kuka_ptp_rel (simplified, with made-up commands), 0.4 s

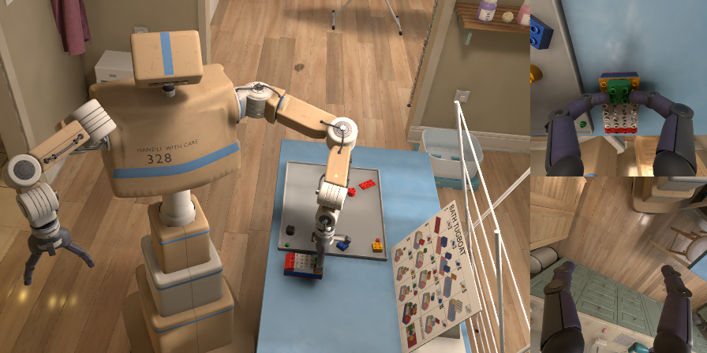R joints 133 -12 115 86 78 42 110, 406 -394 368, 0 0 -100, 0 100 0, 126, tips 0 -74 146, 0 74 147. L joints 84 45 -112 87 -65 -2 -77, 385 369 51, -3 1 -100, 87 -49 -3, 25, tips 0 22 130, 0 -20 131. Torso joints 607. Base. Camera 1354 -312 1431, -68 33 -66, 40 92 5

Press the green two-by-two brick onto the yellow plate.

R: PTP_REL {A1 -0.06, A2 0.13, A3 0.19, A4 -0.34, A5 -0.01, A6 0.11, A7 0.26}
L: PTP_REL {A1 -1.29, A2 -0.67, A3 -0.28, A4 -1.63, A5 1.24, A6 -0.14, A7 -0.83}
L: GRIP(10.4)
